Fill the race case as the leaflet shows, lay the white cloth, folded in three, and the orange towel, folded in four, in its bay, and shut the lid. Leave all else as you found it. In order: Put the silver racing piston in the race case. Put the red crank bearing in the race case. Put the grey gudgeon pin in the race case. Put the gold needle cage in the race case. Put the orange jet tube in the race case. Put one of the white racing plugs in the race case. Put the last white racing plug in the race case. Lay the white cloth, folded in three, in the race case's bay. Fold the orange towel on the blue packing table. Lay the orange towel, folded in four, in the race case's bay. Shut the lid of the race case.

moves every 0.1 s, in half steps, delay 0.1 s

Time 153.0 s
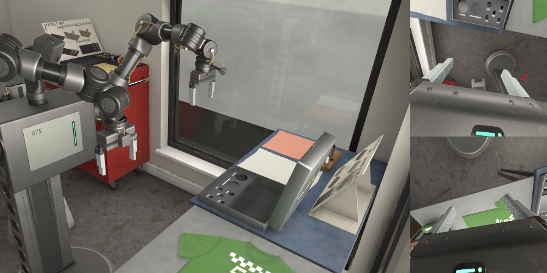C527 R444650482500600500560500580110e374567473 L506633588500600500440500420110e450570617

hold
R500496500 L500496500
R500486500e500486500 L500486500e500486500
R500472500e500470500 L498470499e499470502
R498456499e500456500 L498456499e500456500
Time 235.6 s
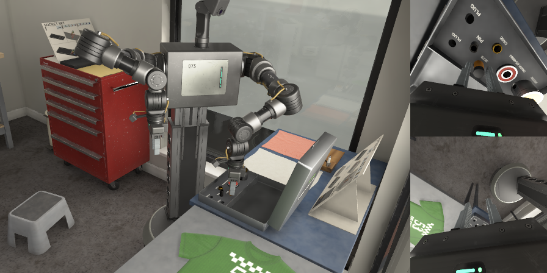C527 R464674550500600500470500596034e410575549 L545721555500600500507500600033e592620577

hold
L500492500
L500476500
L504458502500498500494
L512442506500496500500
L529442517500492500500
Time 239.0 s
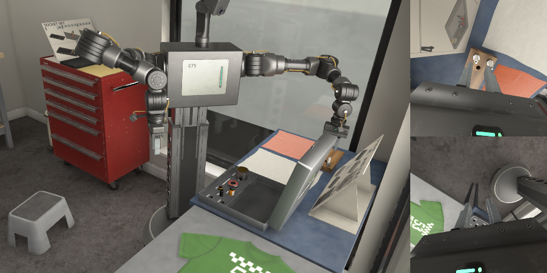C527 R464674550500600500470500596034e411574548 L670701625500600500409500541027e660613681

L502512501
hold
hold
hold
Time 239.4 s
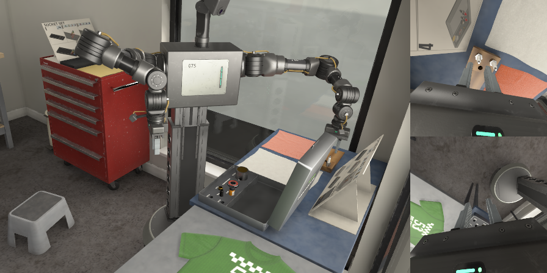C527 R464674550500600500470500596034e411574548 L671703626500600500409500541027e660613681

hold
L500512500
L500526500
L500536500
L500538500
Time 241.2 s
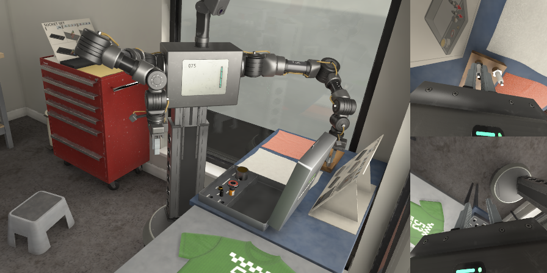C527 R464674550500600500470500596034e411574548 L671717626500600500409500541011e661616676

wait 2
L500484500
L500466500
L496450498
L489448495
L472454484500504500500
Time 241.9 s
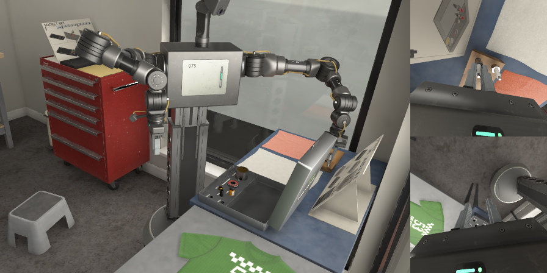C527 R464674550500600500470500596034e411574548 L670710625500600500409500541011e660614679

L453468469500508500500
L427482454500514500500
L410490443500516500500
Re499500502 L401496438500518500500e502486425
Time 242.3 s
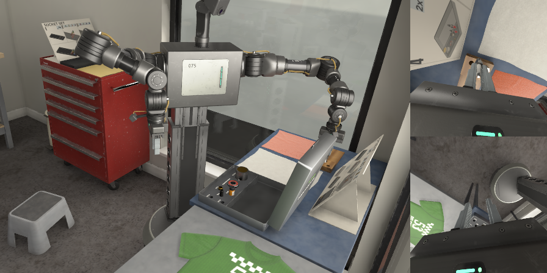C527 R464674550500600500470500596034e411574548 L659704619501600500412501547011e661613673

L399496438499518502500
L399494438501518503500
L400496440501518503500
L399496438500518500500
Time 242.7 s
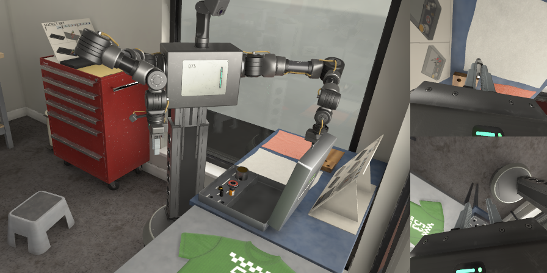C527 R464674550500600500470500596034e411574549 L639703606500600500418500558011e660611654

L402496437500518500500e477492392
L401496438500518500500e468486387
L399494438499518502500
L399494438499518502500
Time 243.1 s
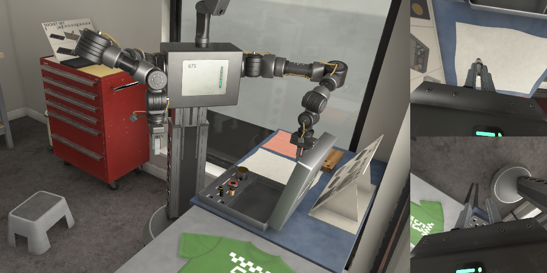C527 R464674550500600500470500596034e411574549 L619703593501600500426500568011e654609631

L401496438500518500500
L401496438500518500500
L401496438500518500500
L399494438499518502500e426492406
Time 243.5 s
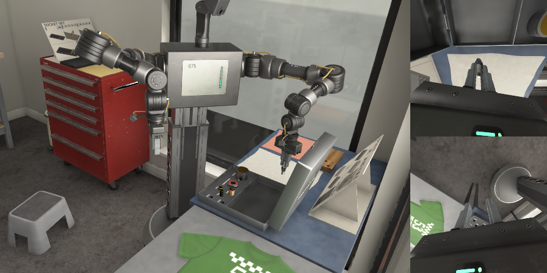C527 R464674550500600500470500596034e411574549 L598702581500600500435500576011e641609610

L401494438499518502500
L401494438500518500500
L401498438500518500500
L401496438500518500500e406484430
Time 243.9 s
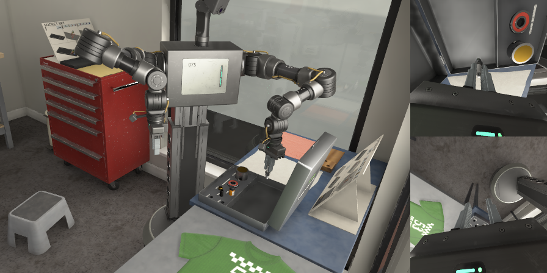C527 R464674550500600500470500596034e411574548 L578701568500600500446500584011e624608593

L399496438499518502500e394474435
L401494438498518499500e398480444
L401494438498518499500e395490451
L401494438500518500500
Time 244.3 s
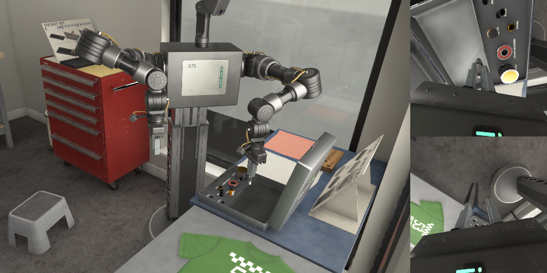C527 R464674550500600500470500596034e411574549 L558700555500600500457500590011e603605580

L405496440499518502500
L409496445499516502500
L420502450497514501500
L442520464498510499500
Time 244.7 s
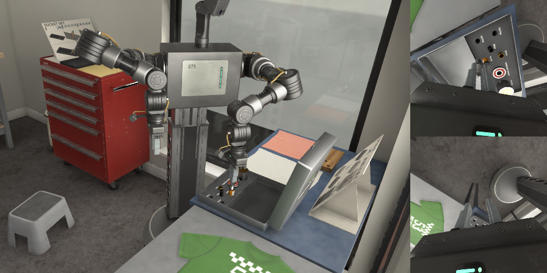C527 R464674550500600500470500596034e411574549 L539700543500600501468499595011e582606574

L466540478498506499500
L487546491
L499540497
L502526501
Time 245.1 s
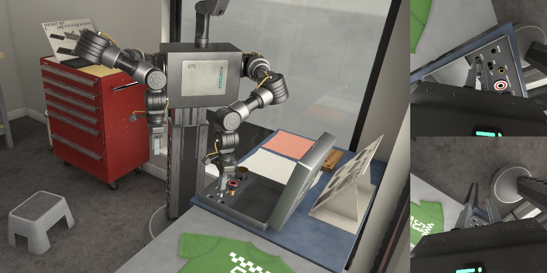C527 R464674550500600500470500596034e410574549 L532707539500600500472500596011e575612573

L500512500
L500506500
hold
L500502500
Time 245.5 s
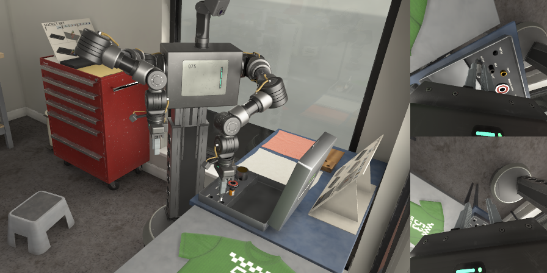C527 R464674550500600500470500596034e410574549 L532710539500600500472500596011e575614573

hold
hold
hold
L504500502
L507500504
